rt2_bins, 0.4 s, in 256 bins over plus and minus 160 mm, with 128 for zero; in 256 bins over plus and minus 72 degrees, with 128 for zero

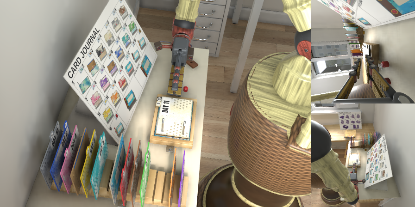R 393 79 859, -30 94 -16, 4 -16 -99, 13. Camera 99 953 1876, 24 -59 -77, -90 -43 5

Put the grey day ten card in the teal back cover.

0 142 162 156 114 98 138 230
